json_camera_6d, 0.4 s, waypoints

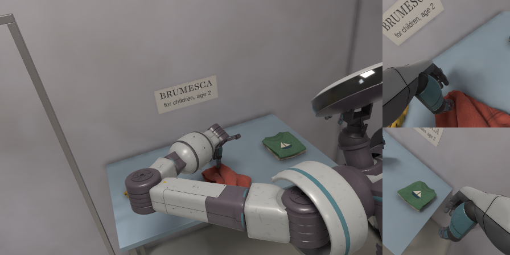R 685 -45 1468, 14 83 54, -50 -41 76, 46, tips 21 25 153, 30 91 155, 6 91 154. L 118 164 1514, 13 84 52, 33 46 -82, 46, tips 22 -25 153, 30 -91 155, 6 -92 154. Base. Camera 1030, -13 -84 -53
{"right": {"position": [0.685, -0.045, 1.468], "rotation": [-0.855, 0.374, -0.359, -0.499, -0.409, 0.764], "gripper": 0.046, "thumb": [0.021, 0.025, 0.153], "index": [0.030, 0.091, 0.155], "middle": [0.006, 0.091, 0.154]}, "left": {"position": [0.118, 0.164, 1.514], "rotation": [0.934, -0.281, 0.221, 0.332, 0.457, -0.825], "gripper": 0.046, "thumb": [0.022, -0.025, 0.153], "index": [0.030, -0.091, 0.155], "middle": [0.006, -0.092, 0.154]}, "base": [0.000, 0.000, 0.000]}

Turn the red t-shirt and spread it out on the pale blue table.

{"right": {"position": [0.589, -0.007, 1.456], "rotation": [-0.740, 0.444, -0.504, -0.658, -0.327, 0.678], "gripper": 0.047, "thumb": [0.021, 0.025, 0.153], "index": [0.030, 0.091, 0.154], "middle": [0.006, 0.091, 0.154]}, "left": {"position": [0.087, 0.147, 1.477], "rotation": [0.965, -0.228, 0.130, 0.228, 0.486, -0.844], "gripper": 0.046, "thumb": [0.022, -0.024, 0.153], "index": [0.030, -0.091, 0.155], "middle": [0.006, -0.092, 0.154]}, "base": [0.000, 0.000, 0.000]}
